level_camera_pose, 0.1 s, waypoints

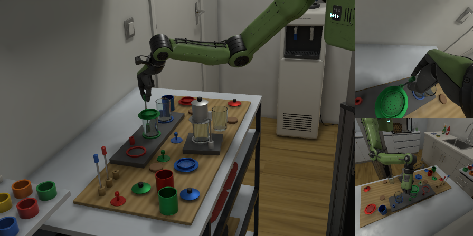R -151 554 1382, -6 99 -9, -46 5 89, 9, tips 15 29 125, 16 62 126, 7 44 69, -10 41 62. Base. Camera 709, -3 42 91, 100 6 0
R462638595494599491454505589009t500500500i500500500m500500500r500500500 B500500500

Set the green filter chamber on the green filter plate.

R462638595493599491454505589013t500498500i499505500m500499502r500500502
